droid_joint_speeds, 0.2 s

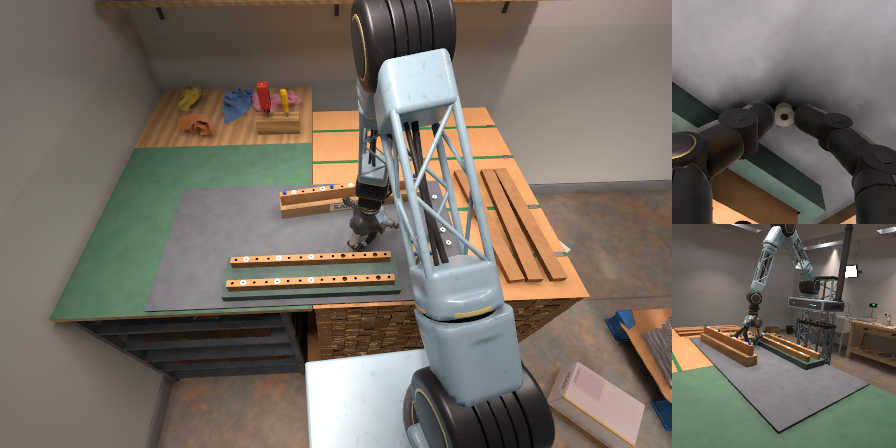R joints -10 47 -8 119 25 15 35, 610 33 33, 1 1 -100, 59 -81 0, 14, tips 0 -20 176, 30 125 157, 0 18 179, -30 124 157. Torso joints 728. Camera 14 195 939, 60 -7 -80, -11 -99 0

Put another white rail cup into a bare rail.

[0.00, -0.01, 0.00, 0.01, -0.01, 0.00, -0.01, 1.00, 0.000, 0.000, 0.000, 0.000, -0.014, 0.016, 0.000, -0.005, -0.008, 0.000, -0.014, 0.015, 0.000]
